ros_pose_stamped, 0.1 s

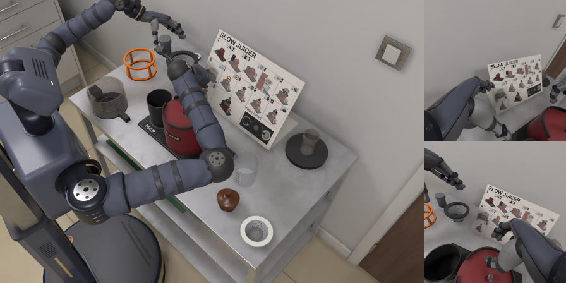R 550 51 258, -6 31 -95, 99 15 -1, 43, tips 15 18 124, 24 76 125, 6 76 125, -10 41 66, -22 39 59. L 598 257 290, 0 -64 -76, -100 0 0, 96, tips 15 12 123, 21 -106 124, 4 -106 125, -13 -107 122, -28 -104 102. Base. Camera 34 -786 1245, 35 48 -80, 81 -59 1
right_pose: {position: {x: 0.5497, y: 0.0512, z: 0.2578}, orientation: {x: -0.642, y: -0.749, z: -0.102, w: 0.126}}
right_gripper: {position: 0.0429}
right_thumb: {thumb_x: 0.0147, thumb_y: 0.0180, thumb_z: 0.1240}
right_index: {index_x: 0.0237, index_y: 0.0757, index_z: 0.1253}
right_middle: {middle_x: 0.0062, middle_y: 0.0760, middle_z: 0.1250}
right_ring: {ring_x: -0.0097, ring_y: 0.0406, ring_z: 0.0659}
right_little: {little_x: -0.0217, little_y: 0.0395, little_z: 0.0592}
left_pose: {position: {x: 0.5977, y: 0.2572, z: 0.2896}, orientation: {x: 0.665, y: -0.663, z: 0.244, w: 0.241}}
left_gripper: {position: 0.0960}
left_thumb: {thumb_x: 0.0150, thumb_y: 0.0120, thumb_z: 0.1231}
left_index: {index_x: 0.0211, index_y: -0.1057, index_z: 0.1242}
left_middle: {middle_x: 0.0040, middle_y: -0.1062, middle_z: 0.1253}
left_ring: {ring_x: -0.0125, ring_y: -0.1069, ring_z: 0.1215}
left_little: {little_x: -0.0281, little_y: -0.1044, little_z: 0.1022}
base: {forward: 0.0000, left: 0.0000, turn_left: 0.000}

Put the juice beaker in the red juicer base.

right_pose: {position: {x: 0.5609, y: 0.0002, z: 0.2537}, orientation: {x: -0.671, y: -0.718, z: -0.116, w: 0.144}}
right_gripper: {position: 0.0428}
right_thumb: {thumb_x: 0.0148, thumb_y: 0.0180, thumb_z: 0.1240}
right_index: {index_x: 0.0237, index_y: 0.0755, index_z: 0.1246}
right_ring: {ring_x: -0.0097, ring_y: 0.0405, ring_z: 0.0657}
right_little: {little_x: -0.0213, little_y: 0.0395, little_z: 0.0584}
left_pose: {position: {x: 0.5979, y: 0.2568, z: 0.2897}, orientation: {x: 0.665, y: -0.663, z: 0.243, w: 0.241}}
